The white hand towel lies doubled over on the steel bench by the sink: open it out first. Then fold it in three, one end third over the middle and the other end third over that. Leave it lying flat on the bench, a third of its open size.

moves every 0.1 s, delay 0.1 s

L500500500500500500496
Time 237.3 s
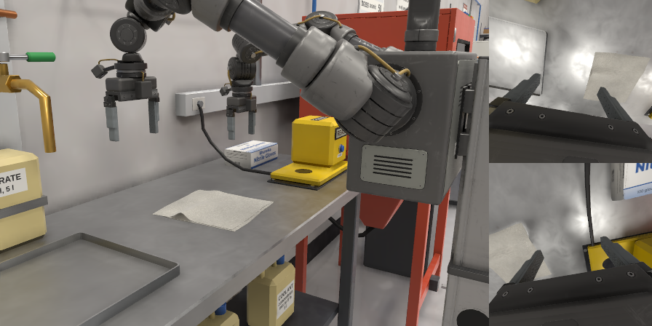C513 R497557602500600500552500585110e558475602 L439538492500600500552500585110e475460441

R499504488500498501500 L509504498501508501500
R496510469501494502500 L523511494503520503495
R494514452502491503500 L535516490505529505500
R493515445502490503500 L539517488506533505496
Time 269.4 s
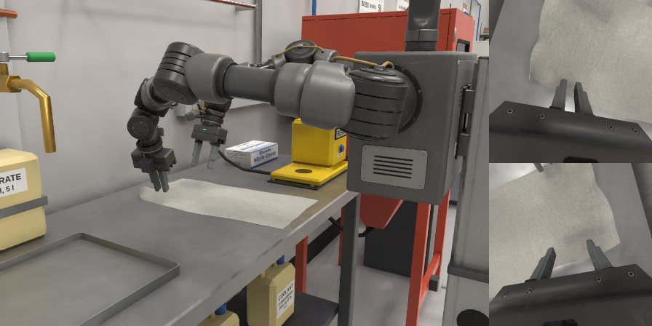C513 R465579584478594473423500564060e543497594 L441588548511594533595501467015e469502474

L495519508501492503516
L495512505
L492504502500498501532
L491503502499500500500
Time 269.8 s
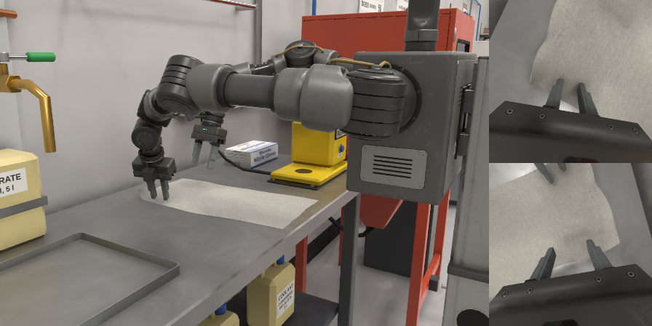C513 R465579584478594473423500564060e543497594 L438594551505594535597504477035e470508476

L490503502499500499522
L490503503
L490503503500500499519
L489503503
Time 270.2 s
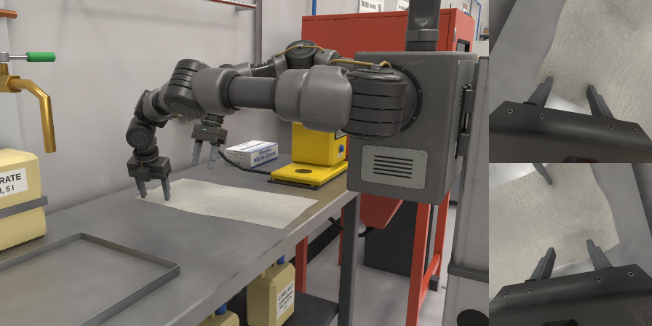C513 R465579584478594473423500564060e543497594 L434594552506594534597502477070e473510481

L490503502500501500510
L491502502
L493502502
L495498502500500503500
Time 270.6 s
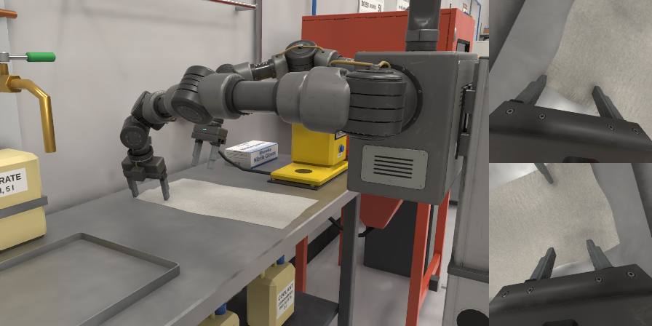C513 R465579584478594473423500564060e543497594 L431594553507594534597501476088e476514486

L497492501501500505500
L500484500501500505500
L503479498501500504500
L504483499
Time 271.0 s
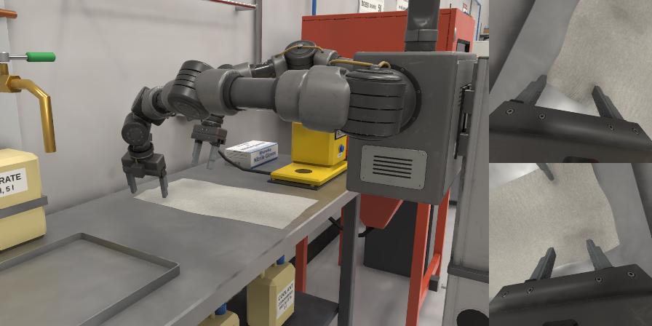C513 R465579584478594473423500564060e543497594 L430590553502594534597506476087e475511484

hold
hold
hold
hold
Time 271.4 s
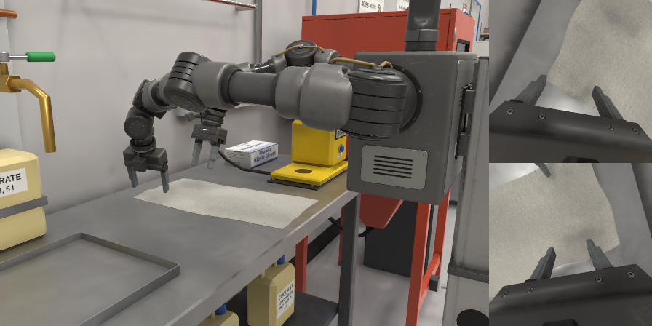C513 R465579584478594473423500564060e543497594 L431587553501594535597508476087e473507481

R517499491500499500500 L521499490500501499500e486495476
R533499481500498500505e525485528 L540496480500503499500
R544497475500497500500e532482533 L553491473500505499500
R545497473500497500500e529485527 L554490473500505499500
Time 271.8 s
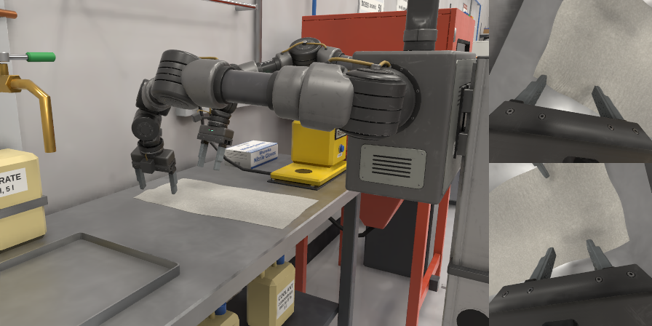C513 R473579580479594473422500563060e548494599 L440587549503594535596507474087e469505473

R544497475500497500500 L554492474500505499500
R543499476500496500505 L553494474499504498500
R543500476500496500500 L553495474499505498500
R543501475499496500500 L554496474499505498497e495494479
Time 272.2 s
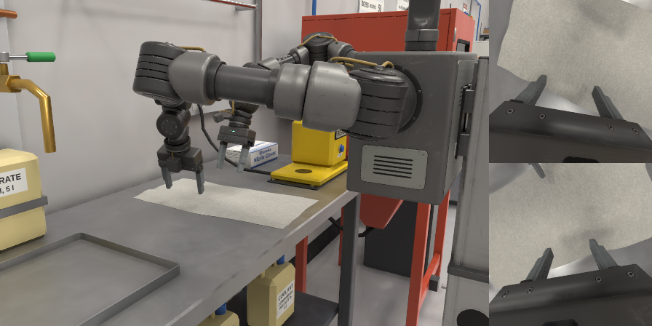C513 R490578570479594473419499559070e558489609 L461584539506594534595506469087e463501457

R544501475499497499500 L554498473499505498500e496494482
R544503475500497499505 L555498474499504498500
R543504475500497499500e512497508 L554500474499504498500
R543506475500496500500e510498506 L553502474499505498500
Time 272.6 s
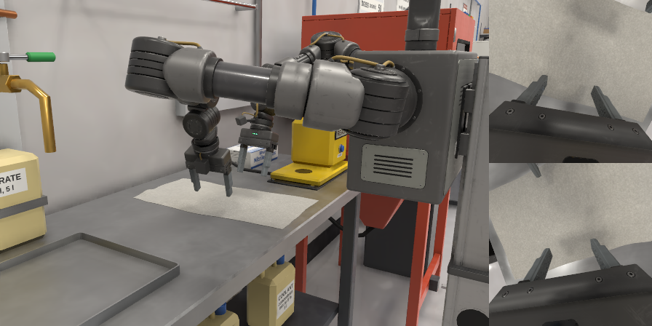C513 R507579561481594472417499556075e565488614 L482582530509594533593504463084e461499450

R543508475 L553504473499505498500
R543508475499497500505 L553504474499505498500
R543509475499497499500 L554504474499505498500e502500509
R543509476500496499500 L553504475499504499500e503499515
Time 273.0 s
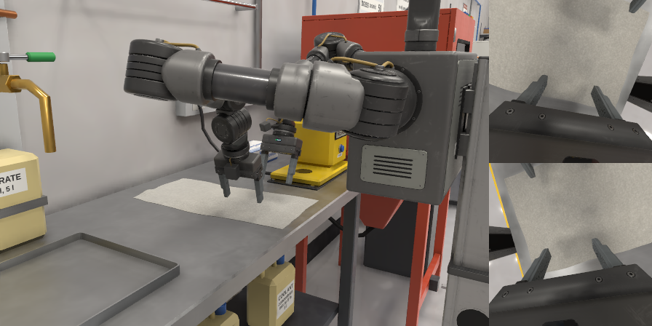C513 R523582552481594471415499552080e568489617 L502584520513594532590502457084e461500449

R543509476500496499500 L553504475499504499500e504499520
R540508477500497500500 L549504476500504498500e507501523
R527505484 L533503483e505500516
R513503493 L515501492500502499500e502500507
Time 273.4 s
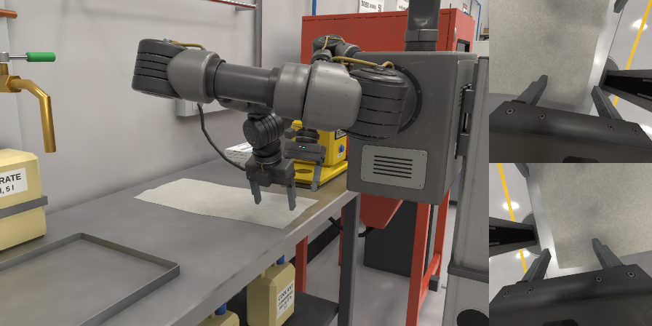C513 R539585543483594470413500549080e567491616 L522585511516594531588501453084e463500456

L502500499e501501502
hold
R499500500
L500500500
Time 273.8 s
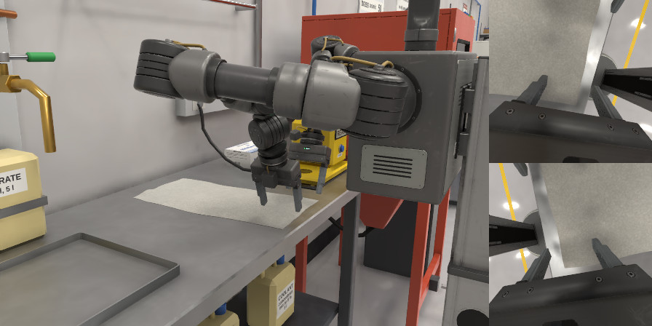C513 R541585542483594470413500549080e566491616 L523585510517594530588500452084e463500458

R500501500 L501502500
R499512500 L501512501500500501500
R498523500500500501500 L501523502
R498526500 L500525502
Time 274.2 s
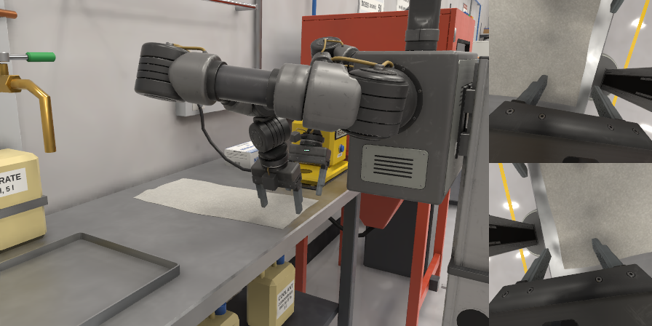C513 R541588542483594470413500548080e566493616 L524588510516594530588501452084e463501459

R499520501 L500520501
R500510500 L500511500
R501504499501500500488 L501504499500500501483
R502503498 L501504497
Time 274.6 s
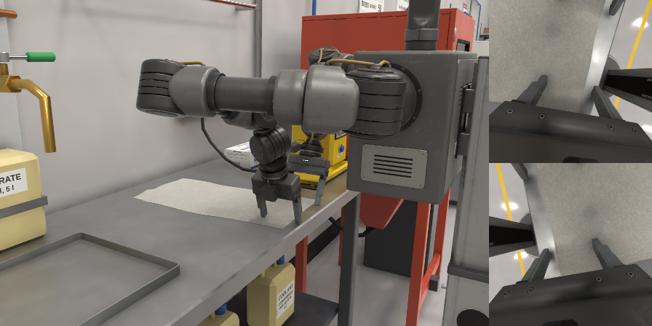C513 R540594542482594470413498548079e565500617 L524594511515594531588502452084e463509460

R502503497500500499475 L501504496499501500470
R503503496 L501504496
R504503495500500499490 L501504496500500499490
R504503495500500499490 L502504496499500499490
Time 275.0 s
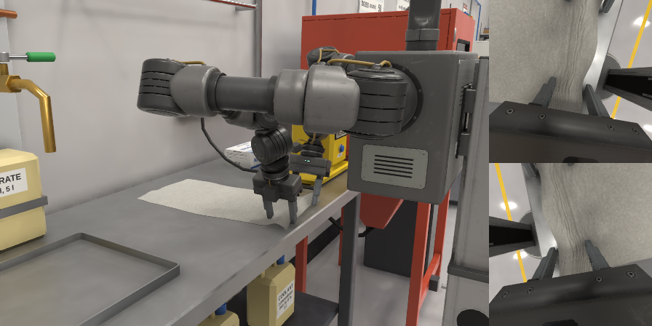C513 R541594541481594471413498548053e563500616 L524594510515594531587502451054e463509460

R503503495499500499490 L502503494499500499490
R504503495499500499490 L503503494499500499490
R504503495499500498490 L503503495499500499490
R504503495500500498490 L502503495499500499490
